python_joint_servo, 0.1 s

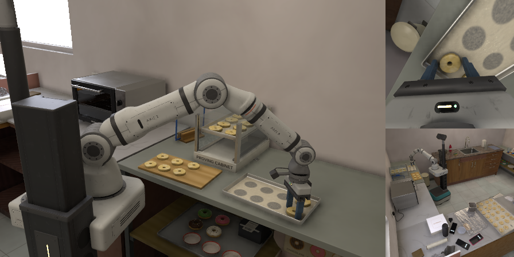R joints 69 58 72 0 51 -8, 303 -621 19, 0 1 -100, 87 49 1, 62. Torso joints 509. Base. Camera -822 -640 719, 88 31 -35, 34 -94 2
arm.servo_j([1.200, 1.012, 1.249, 0.007, 0.889, -0.145])
arm.gripper.move(0.062)
torso.move(0.509)
base.move(0.000, 0.000, 0.000)

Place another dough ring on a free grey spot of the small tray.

arm.servo_j([1.198, 0.988, 1.256, 0.007, 0.905, -0.159])
